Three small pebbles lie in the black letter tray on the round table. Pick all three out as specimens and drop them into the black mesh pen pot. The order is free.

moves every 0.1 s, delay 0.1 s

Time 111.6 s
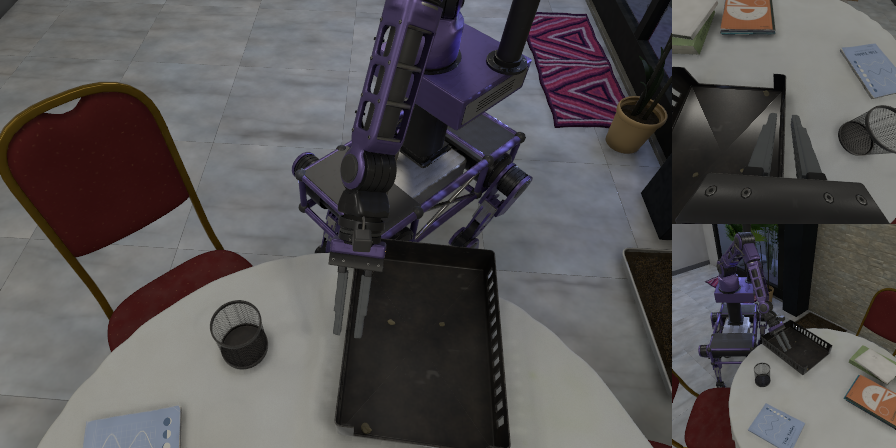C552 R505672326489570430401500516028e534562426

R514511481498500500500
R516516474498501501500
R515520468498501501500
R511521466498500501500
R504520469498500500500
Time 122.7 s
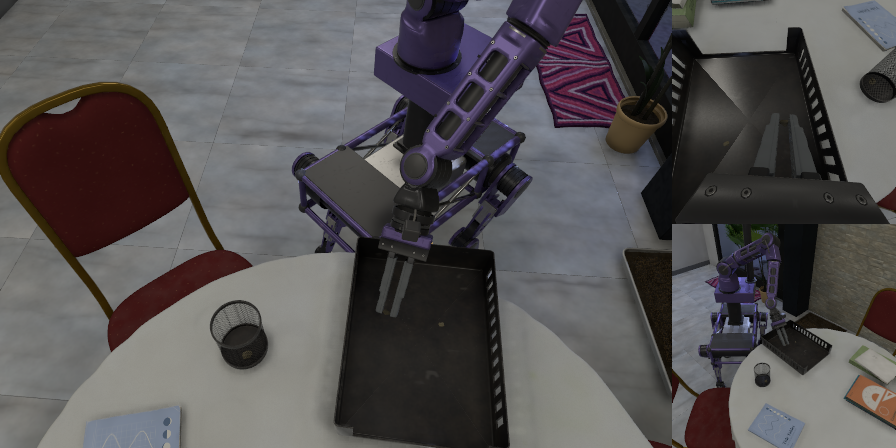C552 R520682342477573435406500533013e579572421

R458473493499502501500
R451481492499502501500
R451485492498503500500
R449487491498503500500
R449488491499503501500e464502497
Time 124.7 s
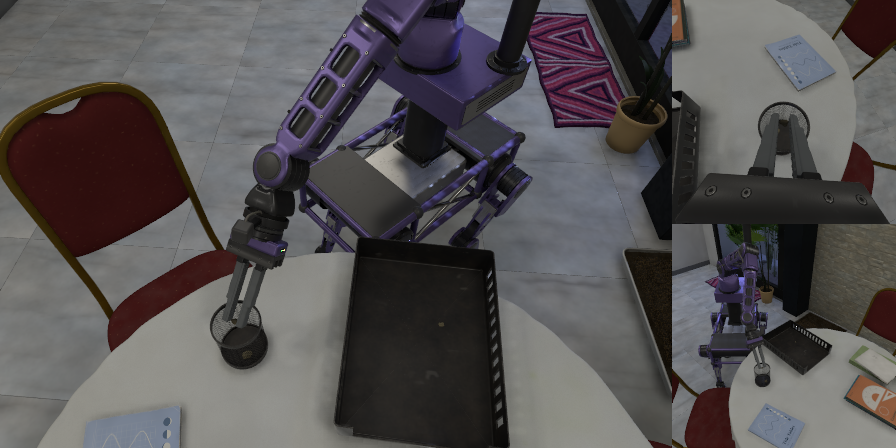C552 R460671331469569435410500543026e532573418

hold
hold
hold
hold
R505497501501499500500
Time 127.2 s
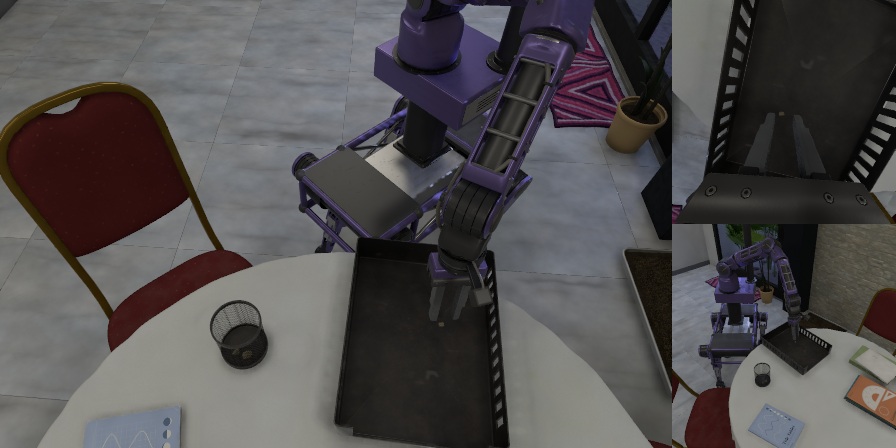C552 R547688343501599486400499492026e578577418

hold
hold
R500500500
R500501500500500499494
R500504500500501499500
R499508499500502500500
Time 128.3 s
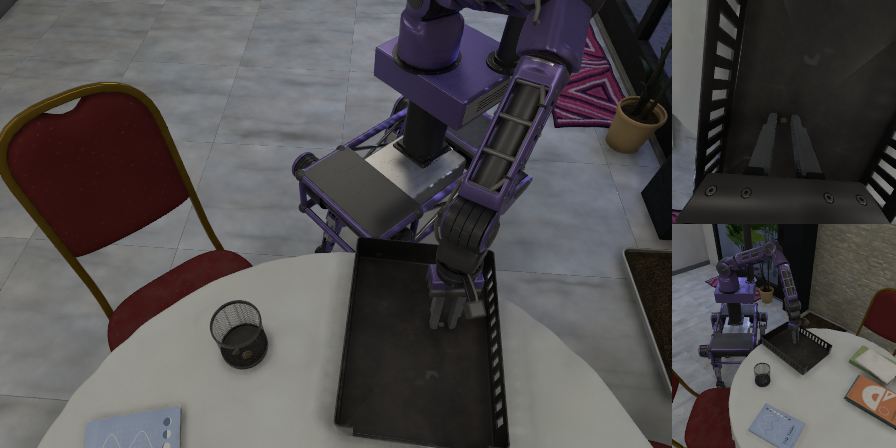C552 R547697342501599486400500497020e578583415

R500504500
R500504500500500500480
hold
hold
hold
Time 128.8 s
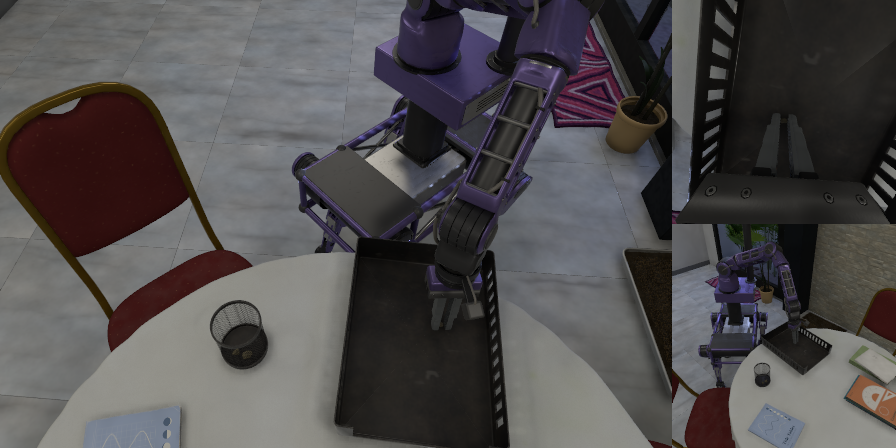C552 R547697342501599486400500497010e577583415

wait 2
R501499500
R500493500
R495480499499501500500
R489470498498502500500
R479464498496502501500e496479510
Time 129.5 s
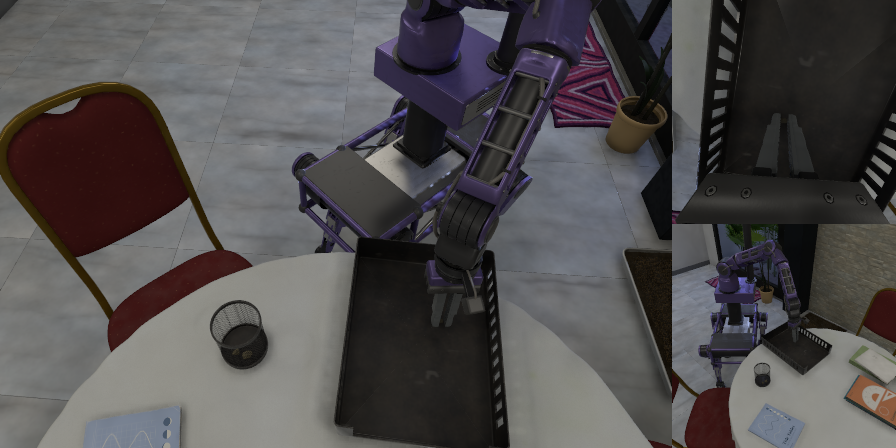C552 R545689342501599484400500498010e577578417

R469463497493503501500
R459470495490505501500
R450481494489506502500
R446487493488506502500
R445488493487506502500
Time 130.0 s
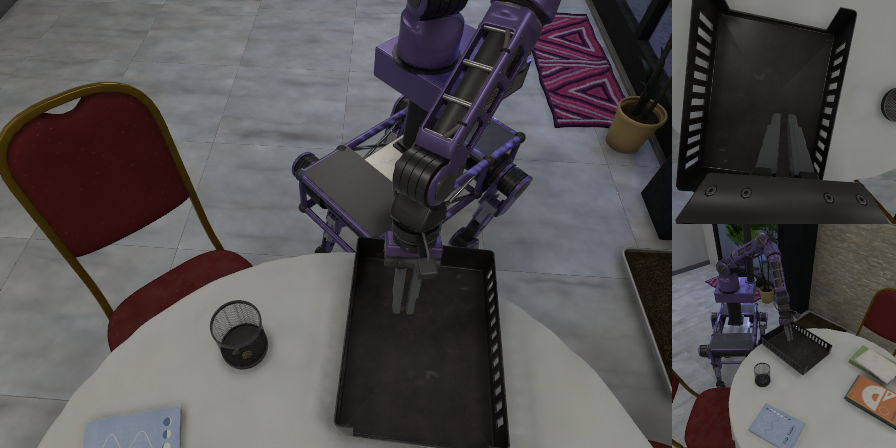C552 R525676339496595469400498506010e569569420

R444488493487506502500
R445488493487506502500
R445488494487506502500e463494504
R445488494487506502500
R445489493487506502500
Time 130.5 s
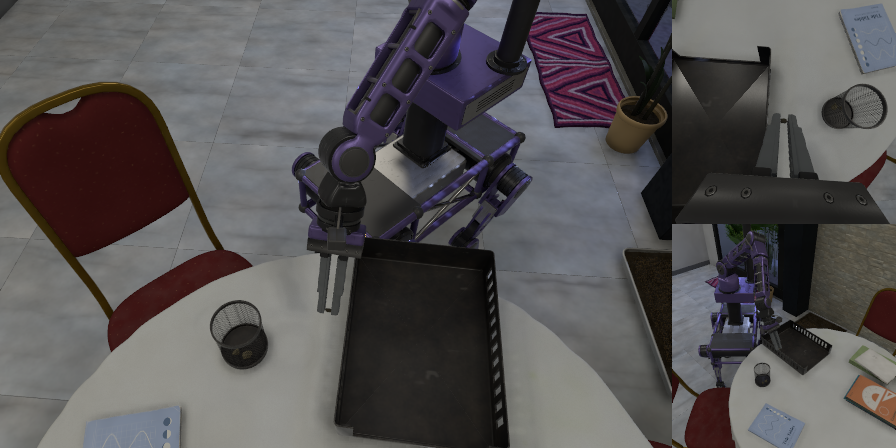C552 R491669335488583446402498519010e545564422

R445490494488506502500
R450497495489505502500e465508501
R455505495490504502500
R465510496493503501500
R474511497495502501500
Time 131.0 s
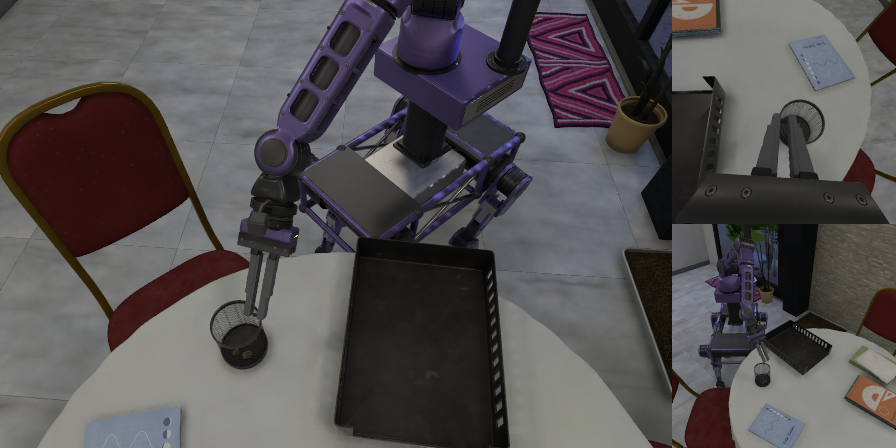C552 R465669332480571433404500528010e526568423

R484509498
R490507499
R496503499499500500500
R499501500
hold
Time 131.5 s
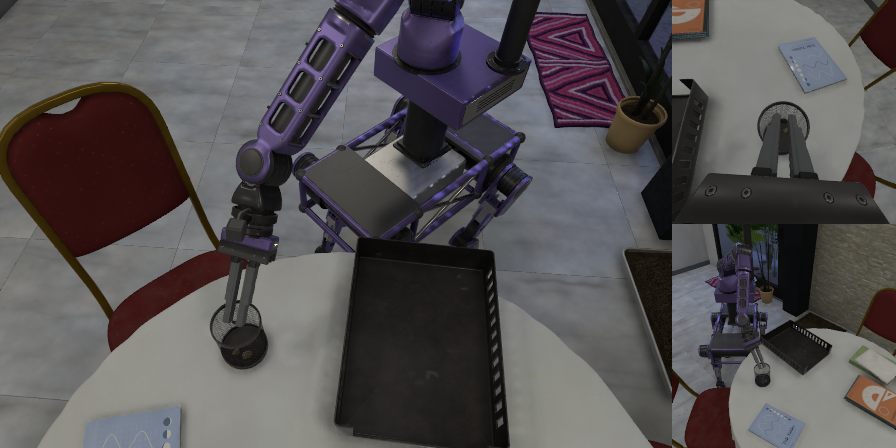C552 R460672331479569431404500529010e523572421

hold
R500500500500500500525
hold
hold
hold
hold
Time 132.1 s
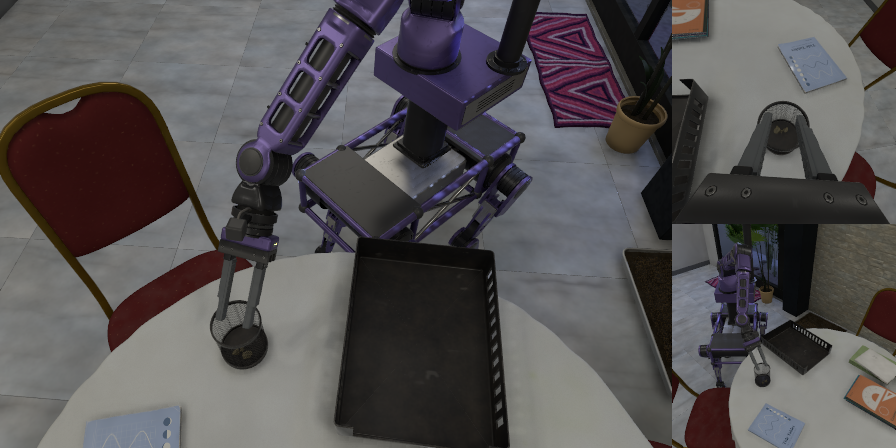C552 R460672331479569431404500529035e523572421

hold
hold
R501496502
R501491503500500500540
R502482506500500500540
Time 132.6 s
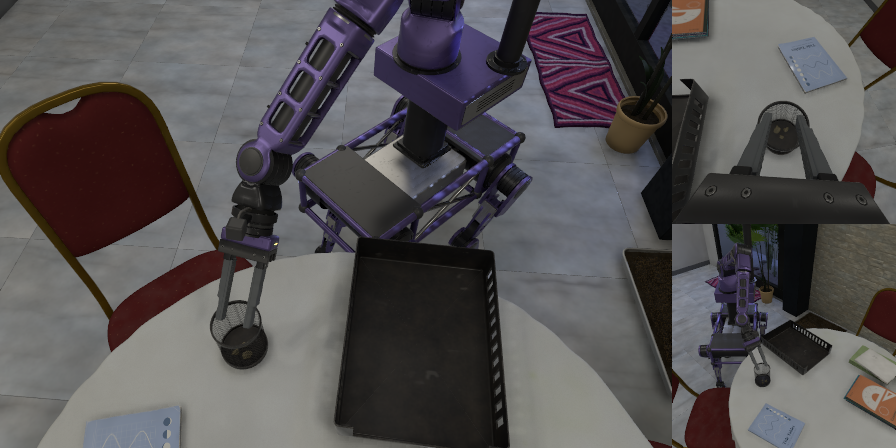C552 R460671332479569431404500529035e523572422

R503475509500500500540
R504467513500500500528e511476515
R504463514
R505466513
R503472511
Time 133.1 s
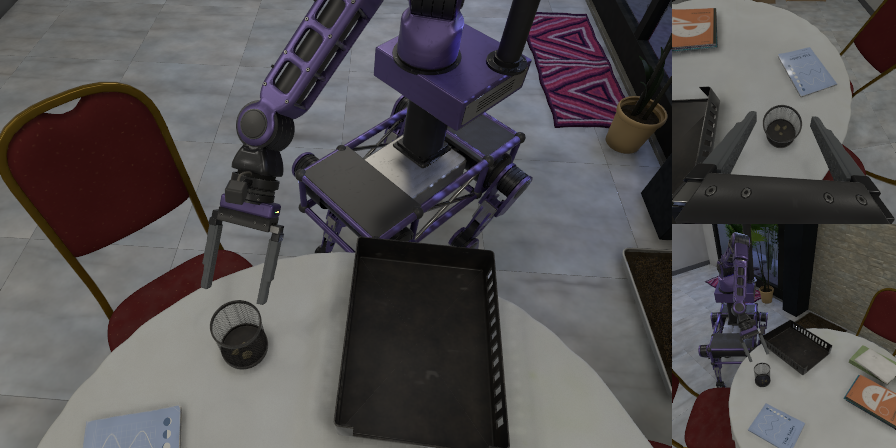C552 R462656337479569431404500529080e527560429

R502481507
R501489504
R501496502
hold
hold
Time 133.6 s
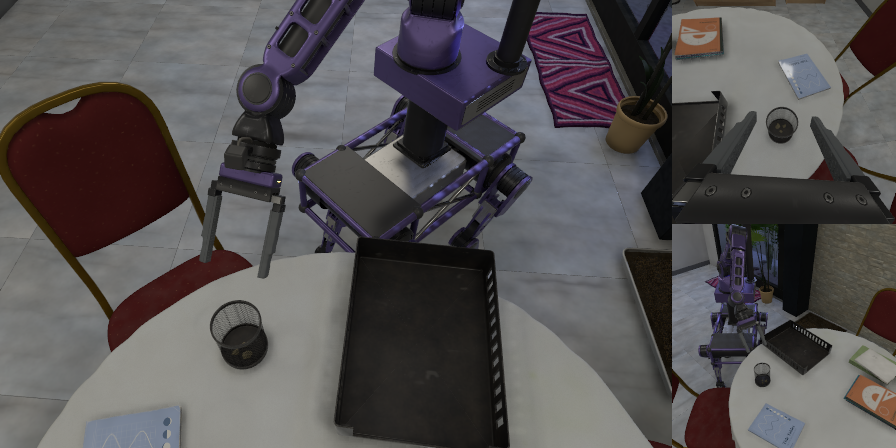C552 R463647341479569431404500529080e530554434

hold
hold
hold
hold
hold
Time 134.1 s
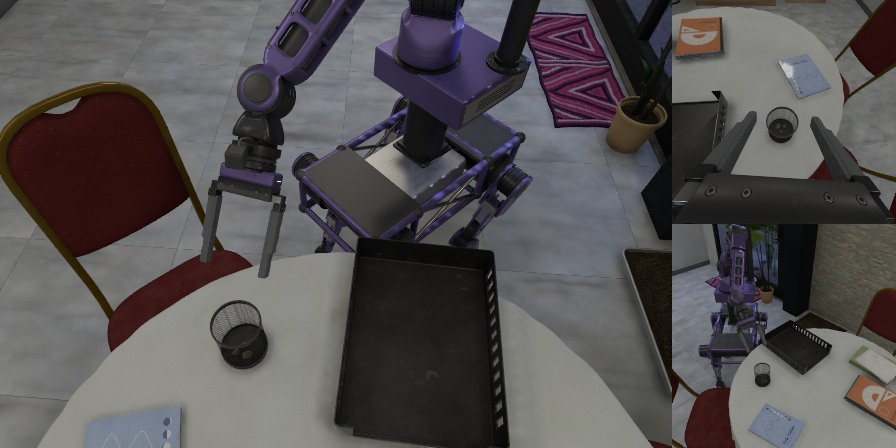C552 R463647341479569431404500529080e530554434

hold
hold
hold
hold
hold
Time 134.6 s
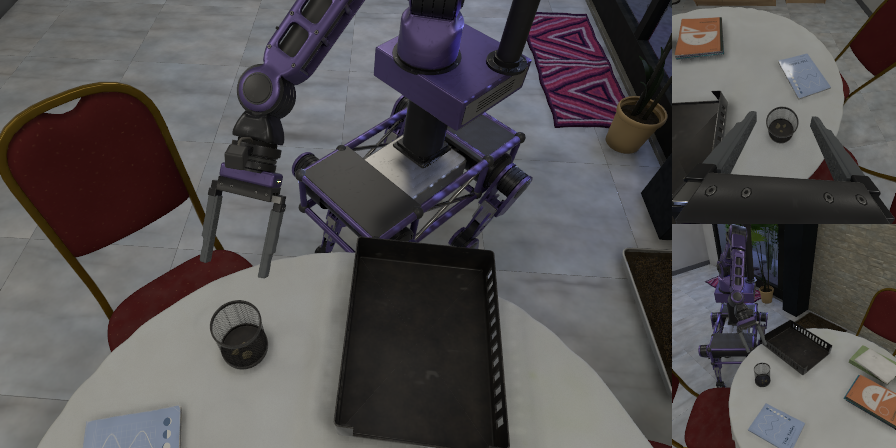C552 R463647341479569431404500529080e530554434

done
